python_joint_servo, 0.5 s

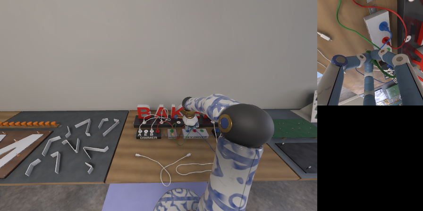R joints 25 19 26 105 -31 49 67, 537 -84 164, 21 -25 -95, 63 -71 32, 3, tips 0 -6 142, 11 3 145, -11 3 145. Torso joints 522. Base. Camera 28 150 716, 82 -2 -58, -2 -100 0
arm.servo_j([0.434, 0.328, 0.462, 1.841, -0.535, 0.856, 1.165])
arm.gripper.move(0.003)
arm.move_thumb(0.000, -0.006, 0.142)
arm.move_index(0.011, 0.003, 0.145)
arm.move_middle(-0.011, 0.003, 0.145)
torso.move(0.522)
base.move(0.000, 0.000, 0.000)

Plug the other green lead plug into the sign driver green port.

arm.servo_j([0.361, 0.479, 0.219, 1.834, -1.090, 0.563, 1.531])
arm.gripper.move(0.000)
arm.move_thumb(0.000, 0.000, 0.139)
arm.move_index(-0.011, -0.003, 0.132)
arm.move_middle(0.011, -0.003, 0.132)
